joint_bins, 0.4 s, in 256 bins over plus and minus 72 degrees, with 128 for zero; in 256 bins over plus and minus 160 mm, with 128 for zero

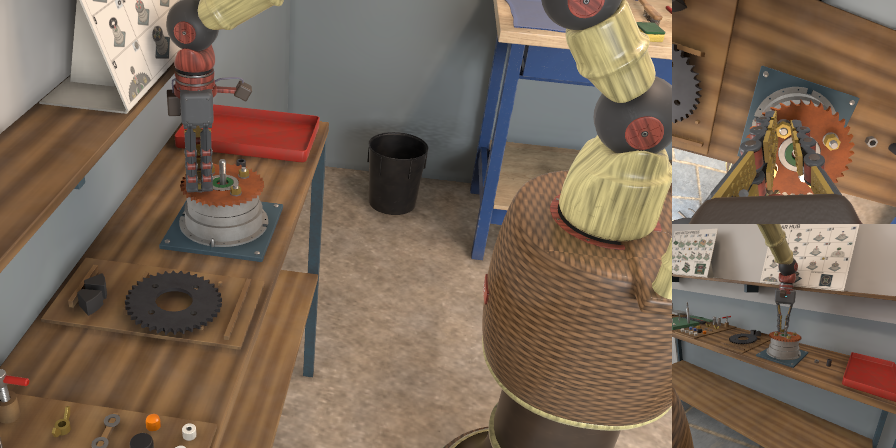R joints 1 35 24 66 2 56 -22, 725 20 124, 1 0 -100, 33 -94 0, 16. Torso joints 247. Base. Camera 373 1166 800, 7 -84 -54, -99 -12 6

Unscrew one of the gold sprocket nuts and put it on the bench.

128 127 128 129 128 127 40 20 128 128 128 128
